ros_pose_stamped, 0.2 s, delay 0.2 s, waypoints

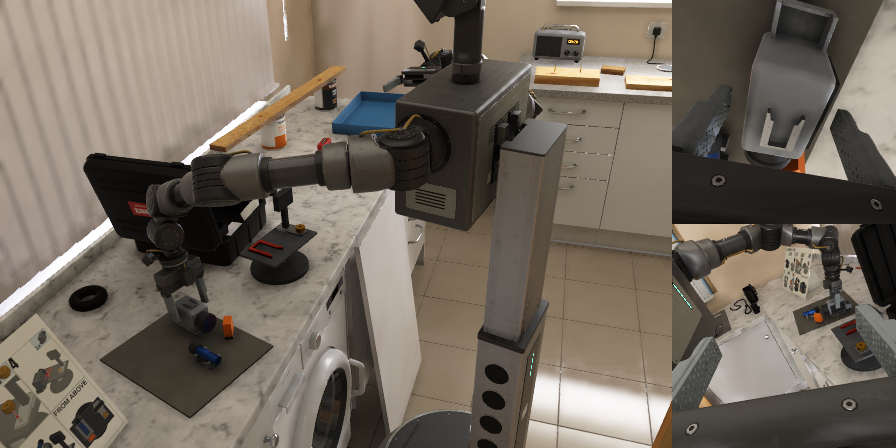R 338 -275 1356, 14 99 -7, 97 -15 -17, 110. L 568 437 979, -17 2 -98, -10 -100 0, 82. Base. Camera -429 1258 1927, 48 -72 -51, -85 -53 -5
right_pose: {position: {x: 0.3381, y: -0.2753, z: 1.3562}, orientation: {x: -0.591, y: -0.431, z: -0.475, w: 0.489}}
right_gripper: {position: 0.1100}
left_pose: {position: {x: 0.5681, y: 0.4371, z: 0.9788}, orientation: {x: -0.995, y: 0.050, z: 0.088, w: 0.004}}
left_gripper: {position: 0.0815}
base: {forward: 0.0000, left: 0.0000, turn_left: 0.000}

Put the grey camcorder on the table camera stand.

right_pose: {position: {x: 0.3376, y: -0.2750, z: 1.3562}, orientation: {x: -0.591, y: -0.431, z: -0.475, w: 0.489}}
left_pose: {position: {x: 0.5647, y: 0.4368, z: 0.9540}, orientation: {x: -0.995, y: 0.046, z: 0.086, w: 0.004}}
left_gripper: {position: 0.0465}
